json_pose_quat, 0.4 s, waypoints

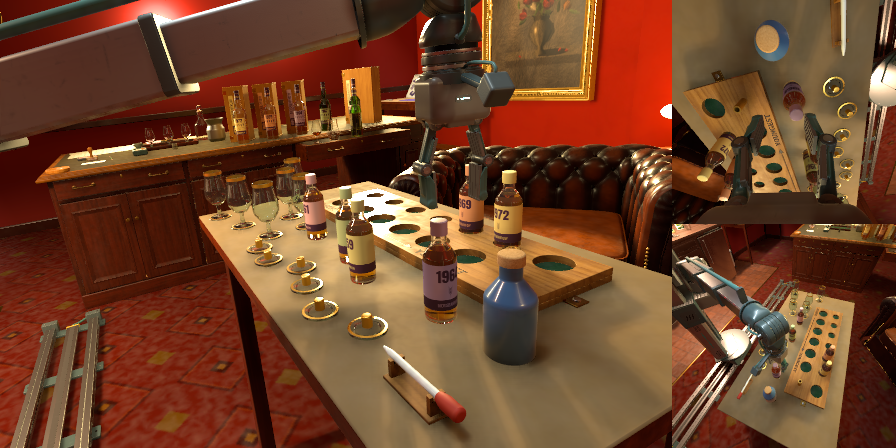R 218 -821 167, 1 -1 -100, -42 91 -1, 52. Base. Camera -310 -791 309, 93 21 -31, 19 -98 -9
{"arm": {"position": [0.218, -0.821, 0.167], "rotation": [0.002, -0.213, 0.977, -0.003], "gripper": 0.052}, "base": [0.000, 0.000, 0.000]}

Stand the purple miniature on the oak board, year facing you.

{"arm": {"position": [0.196, -0.813, 0.163], "rotation": [-0.003, -0.278, 0.961, -0.003]}}
